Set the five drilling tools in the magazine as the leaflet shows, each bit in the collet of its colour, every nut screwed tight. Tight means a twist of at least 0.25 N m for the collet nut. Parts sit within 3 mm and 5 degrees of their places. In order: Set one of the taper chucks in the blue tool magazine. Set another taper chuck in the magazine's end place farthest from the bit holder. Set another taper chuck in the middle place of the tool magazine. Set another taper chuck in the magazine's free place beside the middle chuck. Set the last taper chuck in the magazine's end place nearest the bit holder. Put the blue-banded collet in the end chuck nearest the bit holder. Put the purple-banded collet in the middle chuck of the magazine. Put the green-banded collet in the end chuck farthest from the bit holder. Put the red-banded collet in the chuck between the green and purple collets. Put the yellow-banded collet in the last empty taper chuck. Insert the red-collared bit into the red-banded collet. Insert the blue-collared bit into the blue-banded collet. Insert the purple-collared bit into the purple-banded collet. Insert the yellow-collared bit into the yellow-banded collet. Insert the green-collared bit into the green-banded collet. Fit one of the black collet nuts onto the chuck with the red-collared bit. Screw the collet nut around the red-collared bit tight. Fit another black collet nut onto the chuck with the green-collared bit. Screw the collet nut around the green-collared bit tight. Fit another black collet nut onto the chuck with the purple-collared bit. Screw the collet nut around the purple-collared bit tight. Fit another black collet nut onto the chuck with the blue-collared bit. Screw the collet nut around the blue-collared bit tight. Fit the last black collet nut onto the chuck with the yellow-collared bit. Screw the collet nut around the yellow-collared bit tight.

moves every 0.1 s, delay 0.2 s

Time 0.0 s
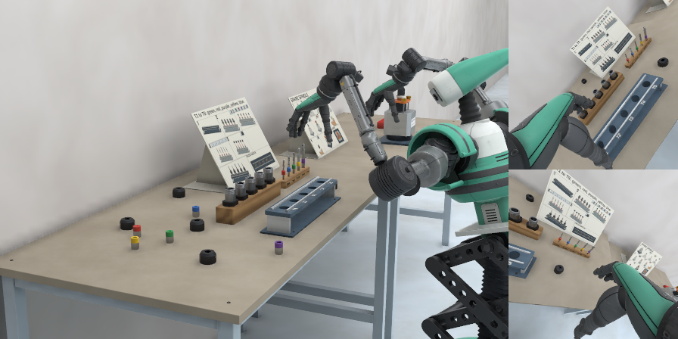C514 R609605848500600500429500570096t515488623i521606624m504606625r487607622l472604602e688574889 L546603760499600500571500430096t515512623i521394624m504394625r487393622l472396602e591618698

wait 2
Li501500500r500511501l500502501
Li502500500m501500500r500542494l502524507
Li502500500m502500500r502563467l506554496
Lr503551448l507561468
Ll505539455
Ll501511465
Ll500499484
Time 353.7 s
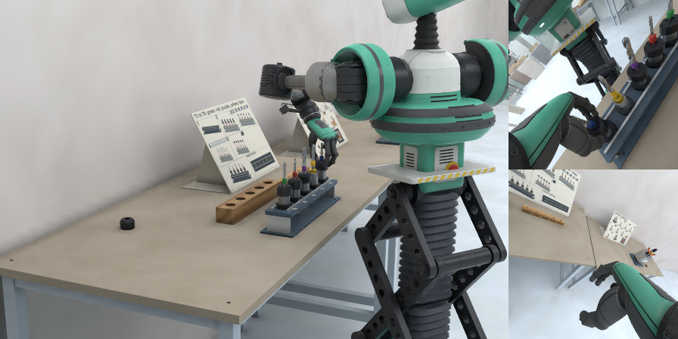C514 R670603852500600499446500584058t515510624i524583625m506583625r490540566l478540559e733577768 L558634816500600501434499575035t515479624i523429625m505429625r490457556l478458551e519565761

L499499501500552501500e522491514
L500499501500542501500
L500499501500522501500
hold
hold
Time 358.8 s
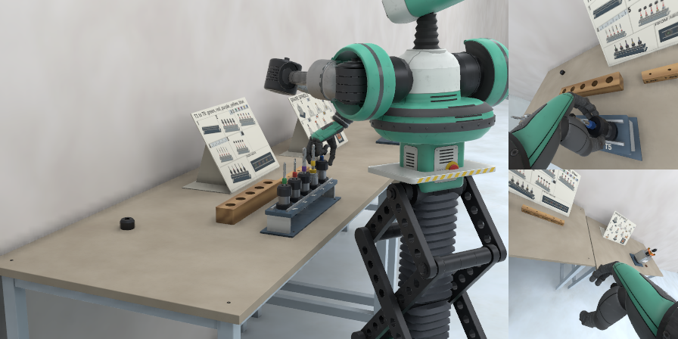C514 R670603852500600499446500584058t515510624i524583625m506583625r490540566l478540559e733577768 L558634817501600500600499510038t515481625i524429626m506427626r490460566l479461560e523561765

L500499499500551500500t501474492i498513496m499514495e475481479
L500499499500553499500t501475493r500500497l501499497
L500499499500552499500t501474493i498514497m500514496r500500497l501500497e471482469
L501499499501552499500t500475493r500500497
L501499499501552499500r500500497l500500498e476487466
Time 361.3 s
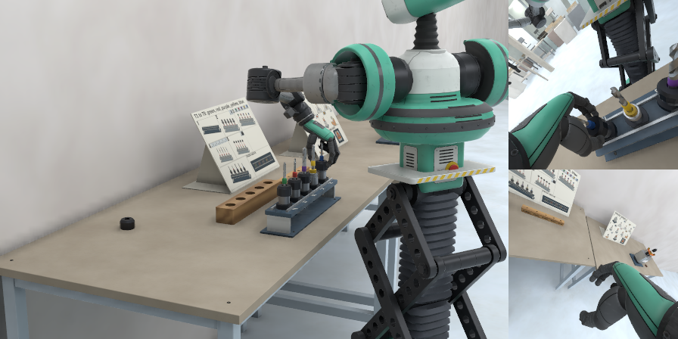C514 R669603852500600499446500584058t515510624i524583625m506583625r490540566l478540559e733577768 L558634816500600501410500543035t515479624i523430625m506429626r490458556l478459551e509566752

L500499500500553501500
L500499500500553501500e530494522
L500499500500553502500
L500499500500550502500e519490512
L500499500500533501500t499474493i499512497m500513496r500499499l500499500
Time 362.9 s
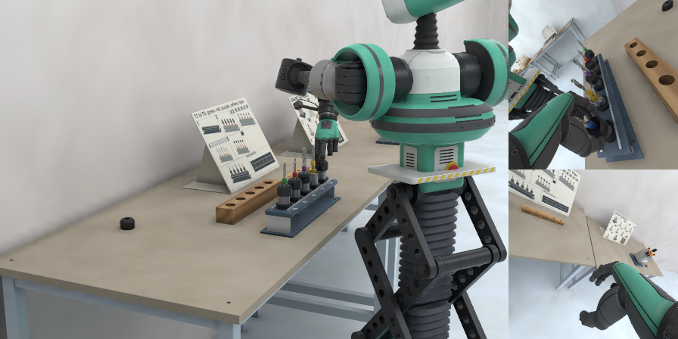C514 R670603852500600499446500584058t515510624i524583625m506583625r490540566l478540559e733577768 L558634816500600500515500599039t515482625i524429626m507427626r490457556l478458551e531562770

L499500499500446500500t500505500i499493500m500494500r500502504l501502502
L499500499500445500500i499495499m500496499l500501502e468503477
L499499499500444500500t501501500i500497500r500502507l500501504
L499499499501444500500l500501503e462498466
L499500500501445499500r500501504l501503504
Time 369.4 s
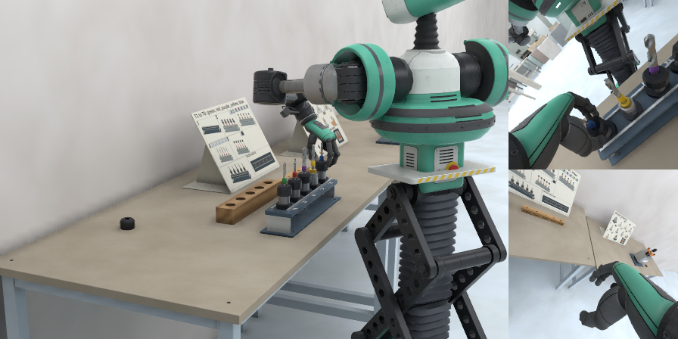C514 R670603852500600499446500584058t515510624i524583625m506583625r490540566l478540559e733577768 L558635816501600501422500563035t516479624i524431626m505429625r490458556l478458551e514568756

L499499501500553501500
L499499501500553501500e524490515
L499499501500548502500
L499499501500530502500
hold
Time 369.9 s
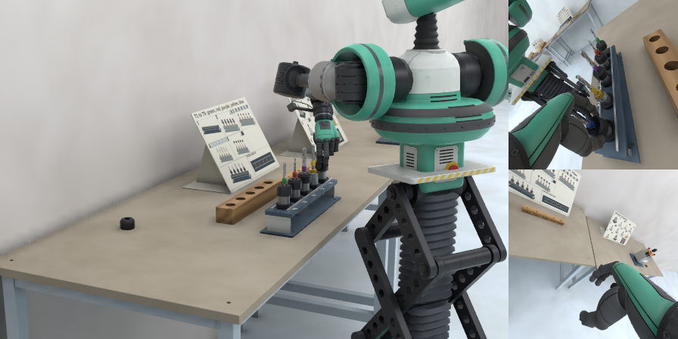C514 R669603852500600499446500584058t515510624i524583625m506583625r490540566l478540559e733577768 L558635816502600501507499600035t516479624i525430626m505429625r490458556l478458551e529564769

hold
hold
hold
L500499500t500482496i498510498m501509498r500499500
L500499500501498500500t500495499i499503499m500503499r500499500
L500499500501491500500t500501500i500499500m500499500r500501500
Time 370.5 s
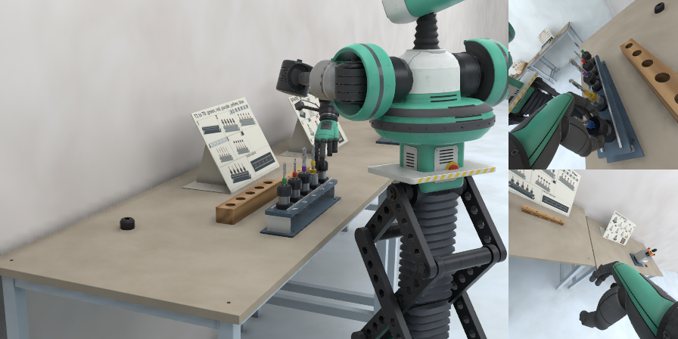C514 R670603852500600499446500584058t515510624i524583625m506583625r490540566l478540559e733577768 L558635817501600500524500597035t515479624i525430626m505429625r490458556l478458551e532563770

L500499500500482500500t500501500i500499500r500501500
L500500500500466500500t501502500i500498500m500499500e492505496
L500500499500453500500t501502500i500498500m500498500
L499500499500446500500t501505500i500493500m500494500r500500502l500501501e474505483
L499500499500445500500t500503500i499494500m500494500r500500504l501502503
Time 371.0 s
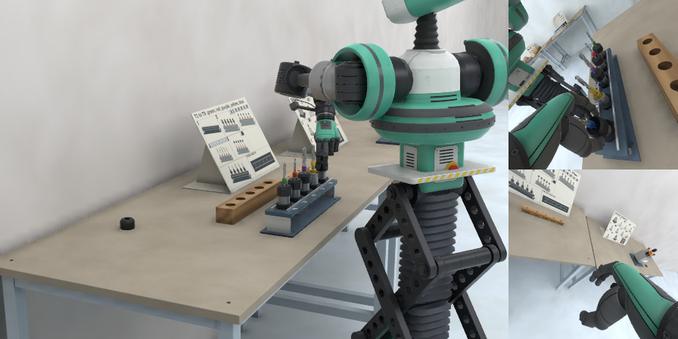C514 R670603852500600499446500584058t515510624i524583625m506583625r490540566l478540559e733577768 L558635817500600501504499600039t515481624i525428626m506427626r490458556l478458551e530564769

L499500499500445500500m500497500r500501503l500502505e464502470
L500499499500444499500r500501506
L500498499501444499500m501501500e462496461
L500499499501445499500i500501500r500500504l500500502
L500499499501445499500e471489460
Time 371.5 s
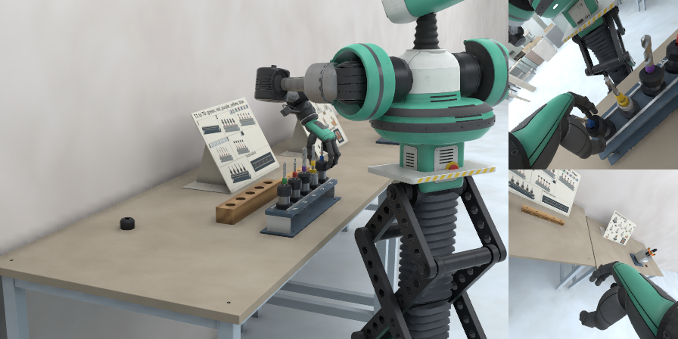C514 R670603852500600499446500584058t515510624i524583625m506583625r490540566l478540559e733577767 L558635816498600500413499549049t515485624i524421626m506421626r490459561l478461556e513566756

L500500499501446500500r500500502l501500502
L501499500501453500500e485480474
L502499500501460499500l500500502e492474485
L501499500501464499500l500500501
L501499500501468499500
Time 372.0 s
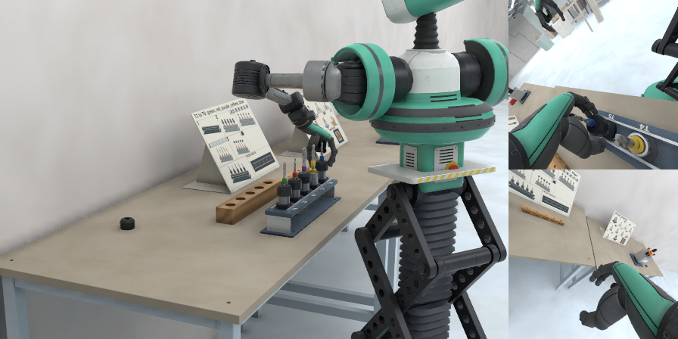C514 R669603852500600499446500584058t515510624i524583625m506583625r490540566l478540559e733577767 L558635816498600499410498456048t515485624i524422626m507422626r490460566l479461558e500559738

L501499499500471500500e501483498
L501500499499472500500e498502496
L501501499500470500500e495522493
L500501500500462500500e495534493
L499500501500452500500
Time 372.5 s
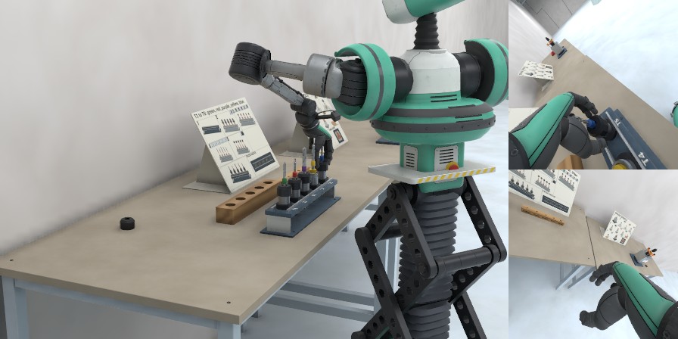C514 R670603852500600499446500584058t515510624i524583625m506583625r490540566l478540559e733577768 L558635816499600499446498416048t515485624i524422626m507422626r490460566l479461559e499550735

L498499502500447501500
L500499502500445501500e517513532
L500500501500444501500
L500500500500444502500e528513540
L500500500499444502500e532510540
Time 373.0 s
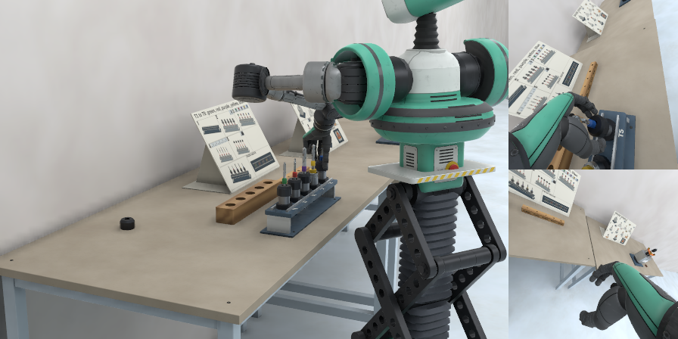C514 R669603852500600499446500584058t515510624i524583625m506583625r490540566l478540559e733577767 L558635817502600499534498406048t515485624i524422626m507422626r490460566l479461559e501563740

L500500500499445501500
L500501499498445501500e533506532
L500501499498447501500e532491530
L500499500499465501500e522487520
L501498499499486500500
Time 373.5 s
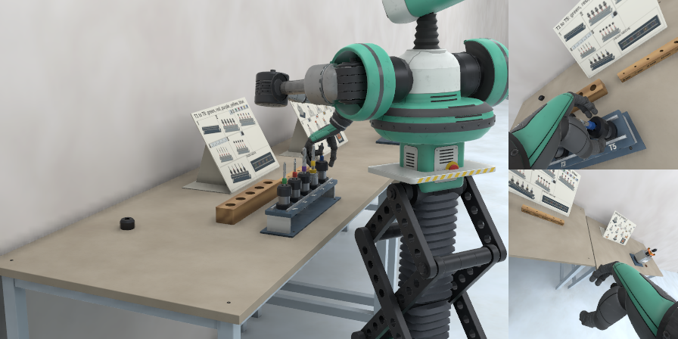C514 R670603852500600499446500584058t515510624i524583625m506583625r490540566l478540559e733577768 L557635817502600501598499480048t515485624i524422626m507422626r490460566l479461559e517569759

hold
hold
L500501499t500498500i500503500m500503500
Lt500495500i500506500m500506500e501493502
Li500507500
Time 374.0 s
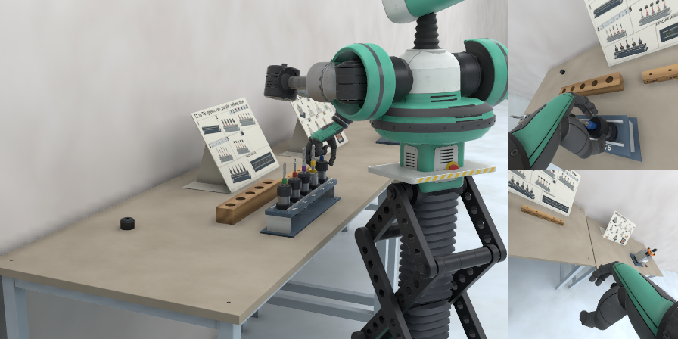C514 R669603852500600499446500584058t515510624i524583625m506583625r490540566l478540559e733577767 L557635817501600500599499511048t515485624i524422626m507422626r490460566l479461559e522566764

L500500500500501500500t500495500i500507500m500506500e502492502
Lt500501500i500507500m500506500
L499499500500504500500t500499500i500503500m500501500
L500500500500522500500t500489498i499506498m499504498r500500499l500500499
L501500500500541500500t501478496i499510497m499507497r500500497l500500497e481484486
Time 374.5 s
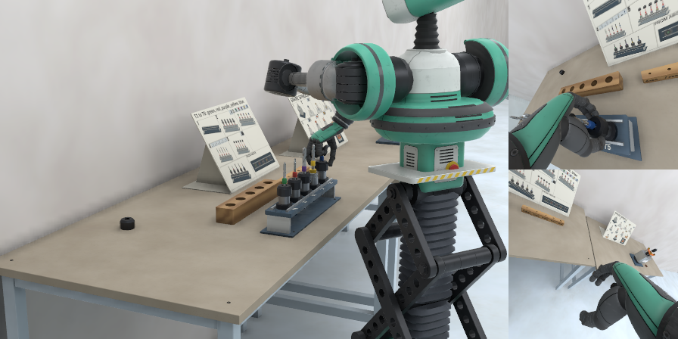C514 R670603852500600499446500584058t515510624i524583625m506583625r490540566l478540559e733577767 L558635817501600500599499510039t515482625i524429626m507428626r490460566l479461559e523562764

L501500499500551500500t501472493i498514496m499511496l501500497
L501499499500553500500m500511496r500500497
L500499499500553499500t501473493i498516496m500512496r500500497l501499498
L500499499500552499500l500500498
L500499498501552499500r500500497l500500498e474488464
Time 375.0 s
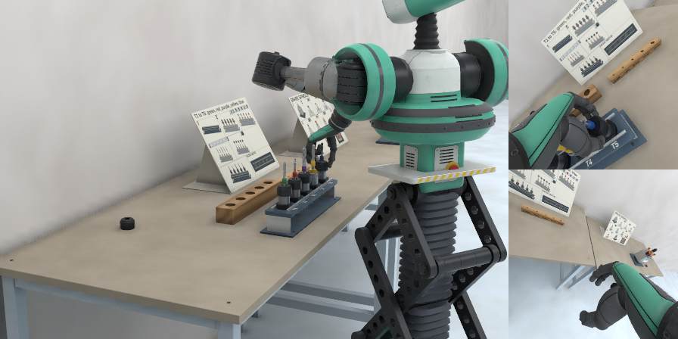C514 R670603852500600499446500584058t515510624i524583625m506583625r490540566l478540559e733577768 L558635817500600499588499452035t516480624i524430626m506430625r490460563l479461557e513556757

L500499498501553499500r500500497l500500498
L500499498500553500500
L500499498500551499500r499499497l500499498e493480483
L500499498501540499500
L500499499501528499500
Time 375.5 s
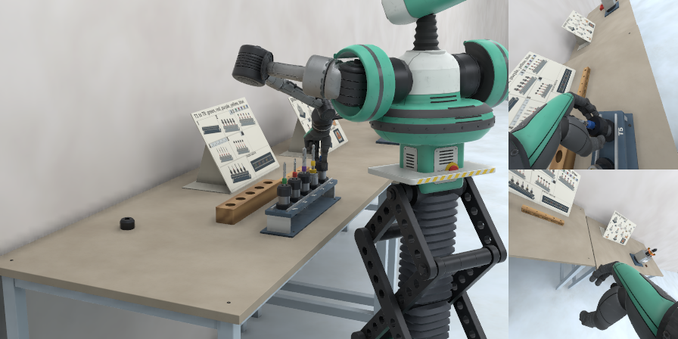C514 R670603852500600499446500584058t515510624i524583625m506583625r490540566l478540559e733578768 L558635817499600498500498400035t516480624i524430626m506429625r491460559l479460553e501550740

L500498499500523499500t501474493m500513496r500499499l500499499
L499498500500522500500e504489503
L499499500501522500500e495512496
L499499500500524500500r500498499e488534490
L498499499500526500500e488545489
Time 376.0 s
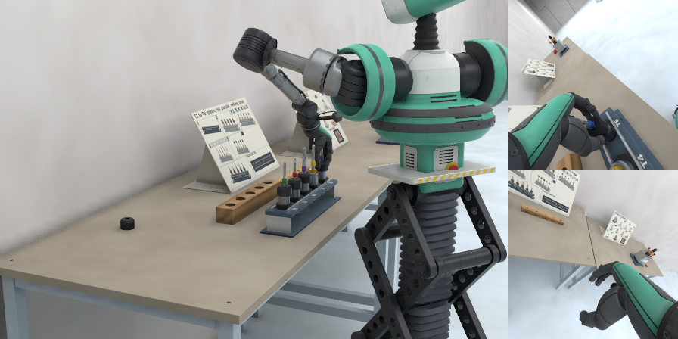C514 R670603852500600499446500584058t515510624i524583625m506583625r490540566l478540559e733577768 L558635816499600499449499414035t515480624i524430626m506429625r490458557l478459551e503541740

L498499499500527499500e493543493
L498500499499533500500e501539503
L498500499499543500500
L498500499499550500500
L498500500500552500500
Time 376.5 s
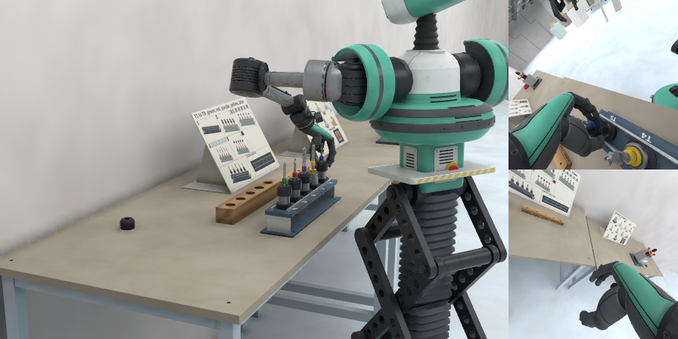C514 R670603852500600499446500584058t515510624i524583625m506583625r490540566l478540559e733577768 L558635816499600500415499447035t515479624i524430626m506429625r490457556l478458551e499561737

L498500500500553500500e528506539
L498500500499553500500
L498500500499553501500
L499500500500552501500e536495536
L499500501500552501500
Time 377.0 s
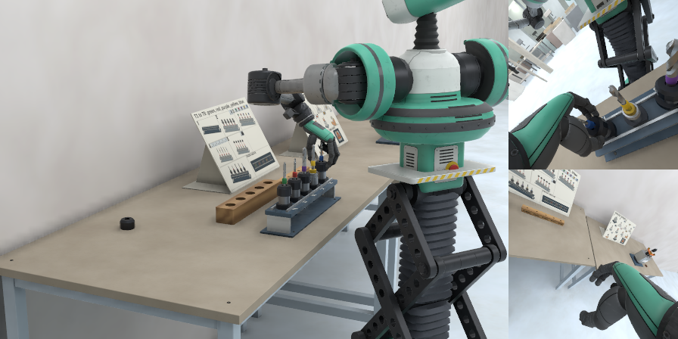C514 R670603852500600499446500584058t515510624i524583625m506583625r490540566l478540559e733577768 L558635816500600501411500545035t514479624i524430626m506429626r490457556l478458551e511568754

L499500501500553501500e533492525
L499500501500553501500
L499499501500553502500
L500499501500541502500t504474492e514491509
L500499501500520501500
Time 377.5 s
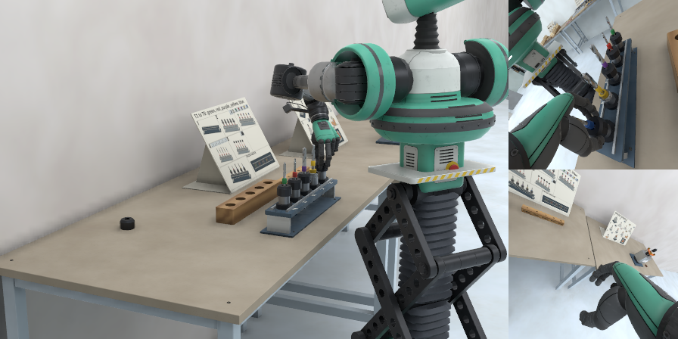C514 R670603852500600499446500584058t515510624i524583625m506583625r490540566l478540559e733577768 L557635816501600501487499599035t514480624i524431626m506429626r490457556l478458551e528565768

hold
hold
hold
Lt501487498i499508498m500507498
L500499500500498500500t500500501i500501500m500501500
L499499500500491500500t500501500i500499500m500499500
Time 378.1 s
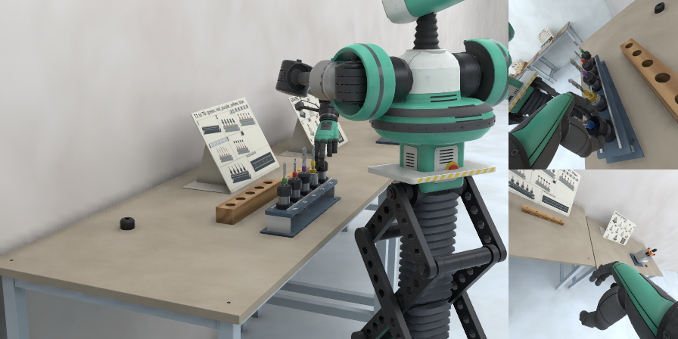C514 R670603852500600499446500584058t515510624i524583625m506583625r490540566l478540559e733577768 L557635816500600500524499597035t515480624i524430626m506429626r490457556l478458551e531563770

L499500500500482500500t500501500i500498500m500498500
L500500500500466500500t500501500i500498500m500498500
L500500500501452500500t500502500i500497500m500498500e482506489
L500500499501446500500t500505499i500492499m500494499r500502504l500501503
L500500499500445500500t500503500i499493499m500495499r500501503e468503477
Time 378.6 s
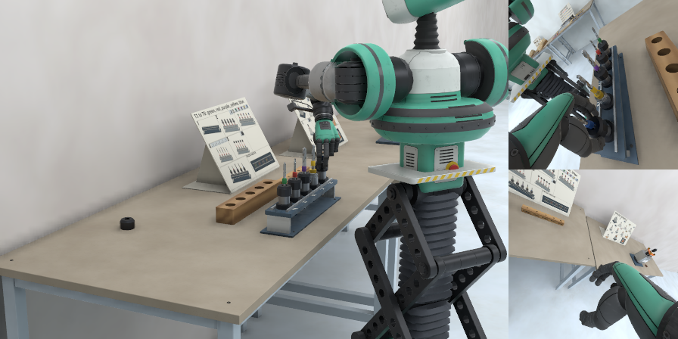C514 R670603852500600499446500584058t515510624i524583625m506583625r490540566l478540559e733577768 L557635816500600501486499599041t515482625i524428626m506426626r490457556l478458551e529565768

L500500499500445499500t500501500i499496499m500497499r500502507l501502506
L500499500500444499500r500501504e463500466
L500498500500444499500i500501500m500501500r500500504l500500503
L500499499501445500500r500500502l500500502e466493458
L500500499501445500500r500500502l500500502
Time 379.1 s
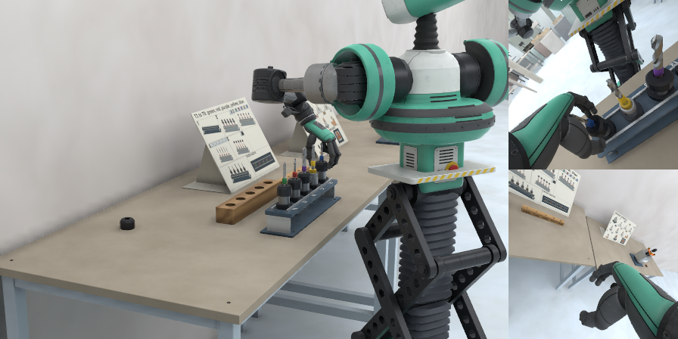C514 R669603852500600499446500584058t515510624i524583625m506583625r490540566l478540559e733577768 L557635817499600500408499540049t515485624i523421625m506421625r490459562l479461557e513567756

L501499500501446499500e477485465
L501499500501453499500r500501502
L501499500501460499500e492473485
L501499500501464500500
L501498500501468500500
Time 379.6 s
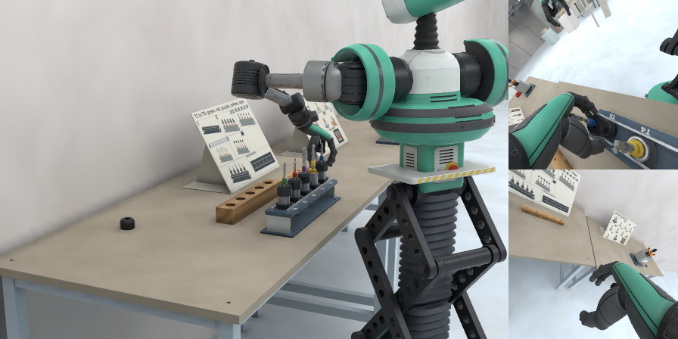C514 R670603852500600499446500584058t515510624i524583625m506583625r490540566l478540559e733577768 L557635816499600499414498449048t515485624i524422625m506422625r490459565l478461559e500560738

L502499499501471499500e500486497
L502500498500472499500e496506493
L500501499499471500500
L499500500499465501500
L500499501500459501500
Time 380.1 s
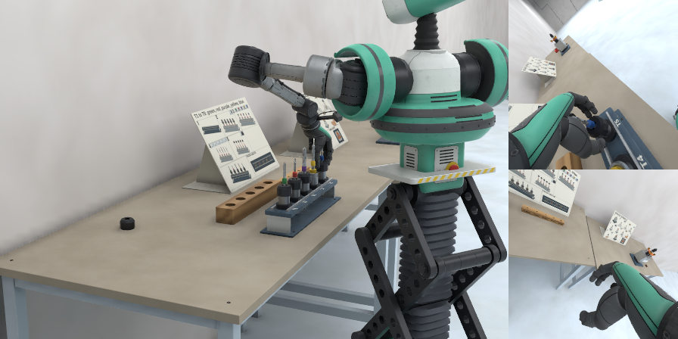C514 R670603852500600499446500584058t515510624i524583625m506583625r490540566l478540559e733577768 L558635816500600499455499411048t515485624i524422625m506422625r490460566l478460559e499551735

L500500502501453500500
L500500502501449501500
L500500501500446501500e521514535
L500500501499444501500
L500500500499444501500e531515539
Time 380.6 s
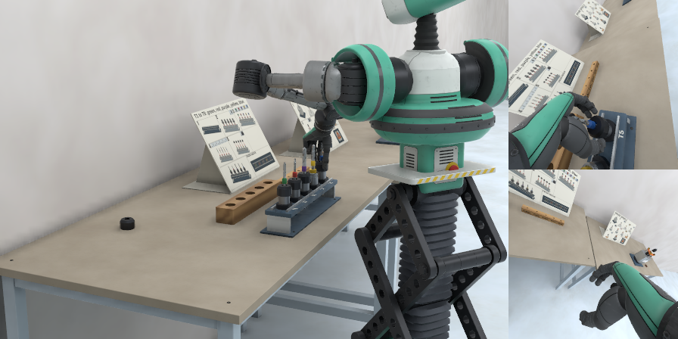C514 R670603852500600499446500584058t515510624i524583625m506583625r490540566l478540559e733578768 L558635817501600499536499407048t515485624i524422625m506422625r490460566l478460559e501560740

L500501499499445501500
L500500499499445501500e533513532
L500501499498444501500e534497532
L501500500498456501500e528488525
L501499500499478501500
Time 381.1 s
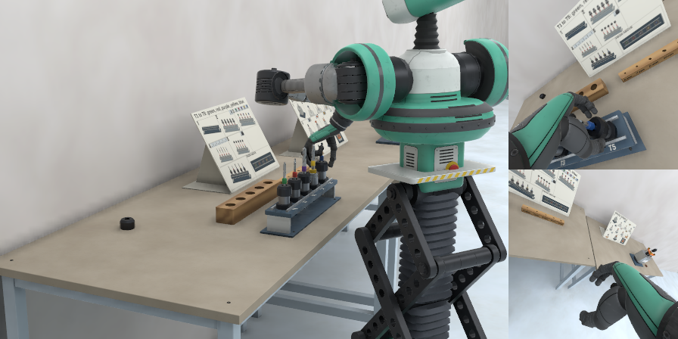C514 R670603852500600499446500584058t515510624i524583625m506583625r490540566l478540559e733577768 L557635817502600501598499482048t515485624i524422625m506422625r490460566l478460559e515568758

hold
hold
hold
L500500499t500495500i500505500m500505500
L500499498
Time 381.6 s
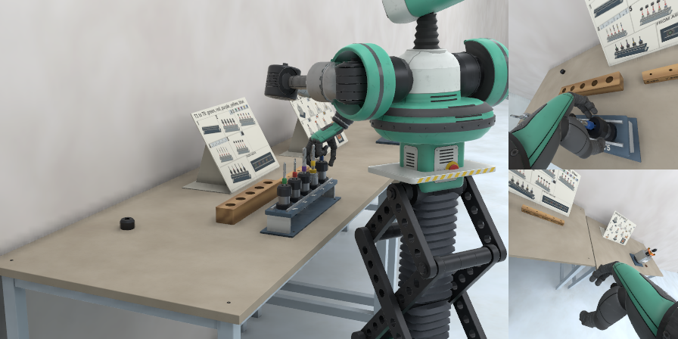C514 R670603852500600499446500584058t515510624i524583625m506583625r490540566l478540559e733577767 L557635817501600500599499512048t515485624i524422625m506422625r490460566l478460559e523565764

L500499498500501500500t500495500i500505500
Lt500501500i500505500m500505500
L499500500500501500500t500501500i500504500
L499500500500504500500i500499500m500504500
L501500500500522499500t501494499i500501500m500501500
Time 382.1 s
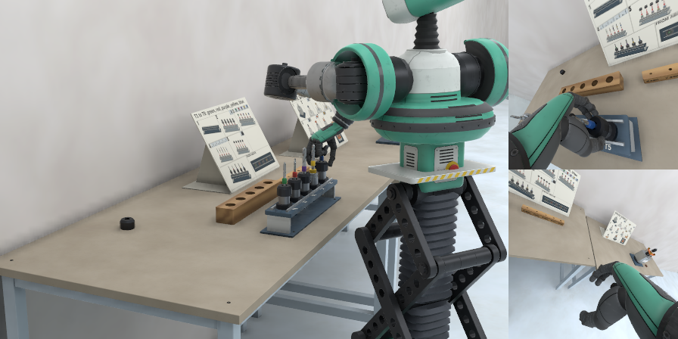C514 R670603852500600499446500584058t515510624i524583625m506583625r490540566l478540559e733577767 L557635816501600500599499511039t515482625i524427625m506427625r490460566l478460559e522565764

L501500500500542499500t501483497i499506499m500504499r500500498l501500498e481483486
L501499500500551500500t502476495i499511498m500509497r500500497
L500499500500552500500t500476494i499511497m500512496l501500497e473479475
L500499500500552499500t500476493i499512497m500513495r500500497
L500499499501553499500r500500497l500500498e473486466
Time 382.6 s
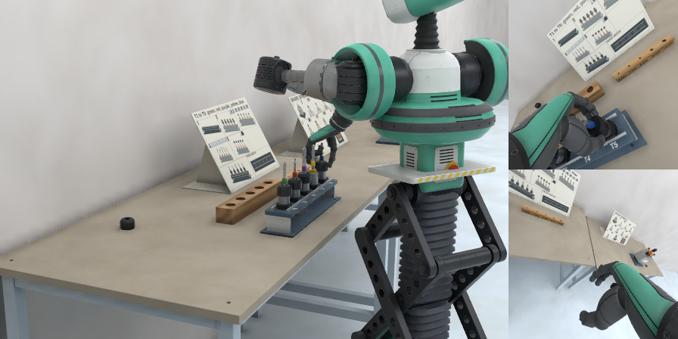C514 R670603852500600499446500584058t515510624i524583625m506583625r490540566l478540559e733577767 L558635817500600499588499452035t516479624i524429625m506429625r490460564l479460557e515560759

L500499499501553499500r500500497l500500498
L500499499501553499500t500476494r500500497l500500498e479486466
L500499498501552499500
L501499498500550499500r500499497l500499498
Re500500499 L501498498500540499500e500478494
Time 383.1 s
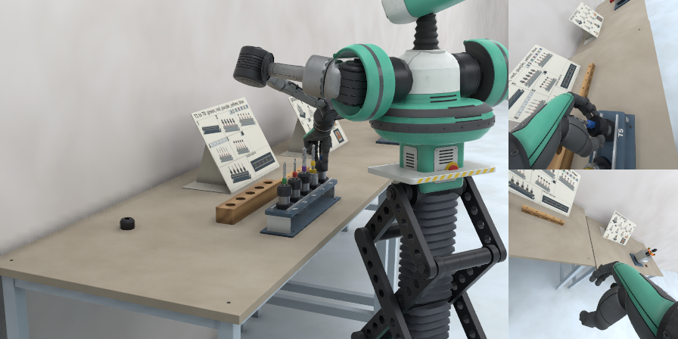C514 R669603852500600499446500584058t515510624i524583625m506583625r490540566l478540559e733577768 L558636817500600499519499402035t516479624i524430625m507429625r490460560l479460554e502552742

L500498499501528499500e507473503
L500498499501522499500t501478494m499514495r499499499l500499498
L500498500500520500500e508484507
L500498501500520500500e498505499
Re500500500 L499499501500523500500t501477494r500499499e488530491
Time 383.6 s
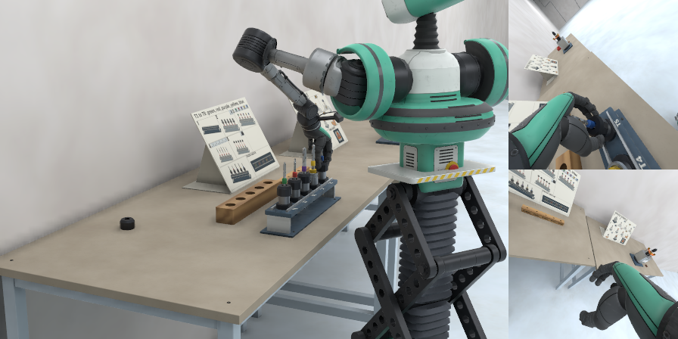C514 R670603852500600499446500584058t515510624i524583625m506583625r490540566l478540559e733578768 L558636816499600499450499413035t515478624i524429625m506428625r490459557l478459552e503540739

L499499499500526500500t500484496i499508498m500510496e486544488
L499499499500528500500t500485497m500509497r500498499e490545490
L499499499500531500500t500481495i498509498m500511496e497542497
L499500499500540500500t500479495i498511498m500513496
L499500499500548500500t501477494i498512497m500514495
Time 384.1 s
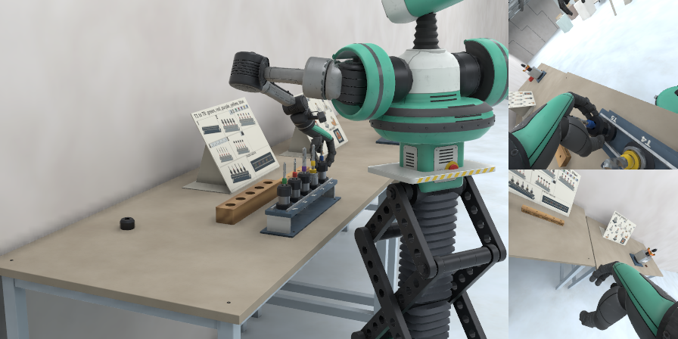C514 R669603852500600499446500584058t515510624i524583625m506583625r490540566l478540559e733578768 L558635816499600499417499445035t515479624i524429625m506428625r490457556l478459551e499555737

L499500499500552500500
L499500499500553500500t501477494e526508537
L499500499500553500500i499512497
L499500500500553500500t500482496i499509498m500511496
L499500500500552501500t500485497i499508499m500510497e535496535
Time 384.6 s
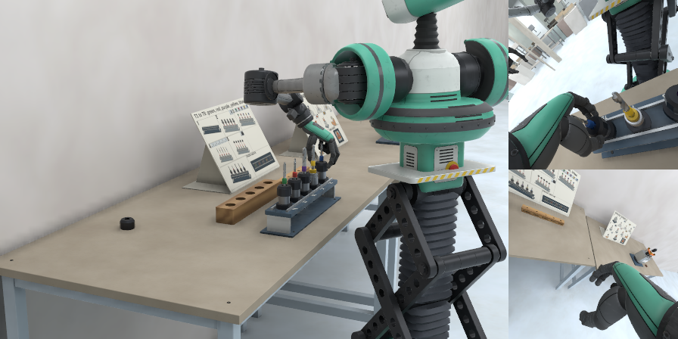C514 R670603852500600499446500584058t515510624i524583625m506583625r490540566l478540559e733578768 L558635816500600501405499531035t515478624i523429625m506428625r490457556l478459551e507567749

L499499499500552501500t501483496i499509498m500511496
L499499500500553501500t501484497i499508499m500510497e533492526
L499500500500553501500i499507498
L499499500500552501500e522491515
L499499500499546500500
